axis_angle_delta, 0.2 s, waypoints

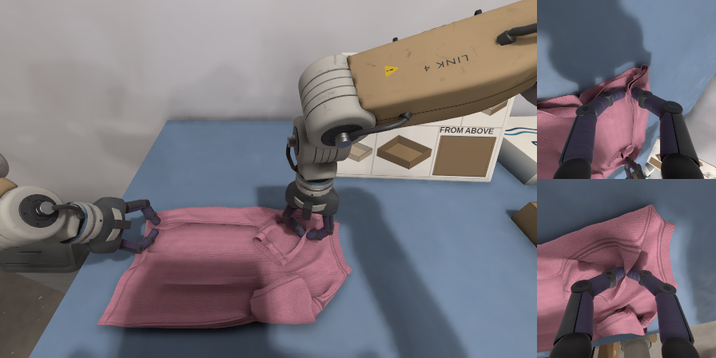R 376 -77 823, -2 -4 -100, -35 -94 4, 0, tips 0 -10 144, 0 7 144. L 392 247 819, 50 -21 -84, 86 -1 51, 6, tips 0 14 146, 0 -9 145. Base. Head 0 45. Camera 117 2 1244, 70 0 -71, 0 -100 0

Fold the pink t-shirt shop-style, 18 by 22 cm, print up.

right position: 0.0 -0.1 -0.2; rotation: -0.31 0.95 0.01 0.5; gripper: 1.9; thumb: 0.0 -0.8 0.3; index: 0.0 1.2 0.4
left position: 0.0 0.0 0.0; rotation: 0.07 1.00 0.00 2.8; gripper: 2.1; thumb: 0.0 0.3 0.0; index: 0.0 -1.1 0.2
base: 0.0 0.0 0.0
